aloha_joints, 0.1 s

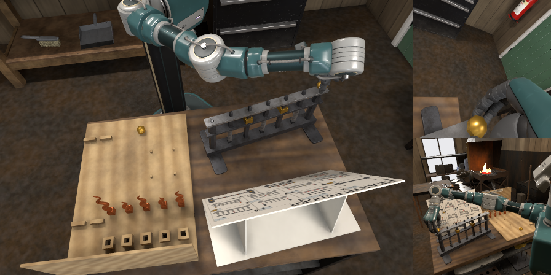R joints 95 5 -71 36 113 -94 -70, 636 63 197, 0 0 -100, -28 96 0, 21, tips 14 27 124, 24 64 126, 6 63 125, -10 40 61, -21 40 56. Torso joints 563. Base. Camera 799 -569 823, -39 36 -85, 72 70 -4
[1.653, 0.080, -1.247, 0.629, 1.970, -1.636, -1.220, 0.22, 0.014, 0.027, 0.124, 0.024, 0.064, 0.126, 0.006, 0.063, 0.125, -0.010, 0.040, 0.061, -0.021, 0.040, 0.056, 0.563, 0.000, 0.000, 0.000]

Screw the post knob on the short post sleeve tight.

[1.632, 0.219, -1.275, 0.910, 1.924, -1.437, -0.868, 0.06, 0.017, 0.041, 0.121, 0.022, 0.055, 0.124, 0.006, 0.057, 0.123, -0.010, 0.040, 0.059, -0.021, 0.040, 0.055, 0.563, 0.000, 0.000, 0.000]
